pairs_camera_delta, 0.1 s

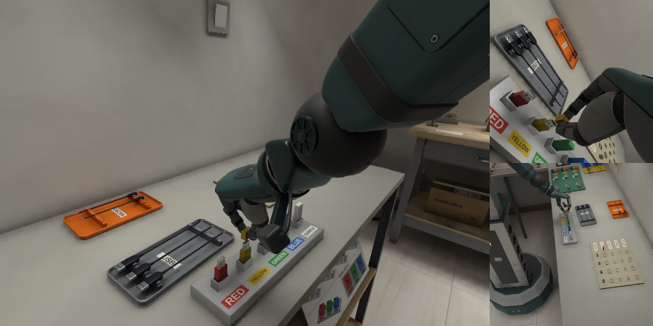R 3 100 419, 10 77 63, -75 -36 55, 0, tips 16 36 124, 16 56 125, 7 44 69. Base. Camera 328, 5 -94 -35

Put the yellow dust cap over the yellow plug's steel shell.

position x=+0 y=+3 z=+3 rotation rx=+0.0 ry=+0.1 rz=+0.1 grip=+1 thumb thumb_x=+1 thumb_y=+6 thumb_z=-1 index index_x=+1 index_y=-5 index_z=-1 middle middle_x=+0 middle_y=+0 middle_z=-2 | base forward=+0 left=+0 turn_left=+0.0
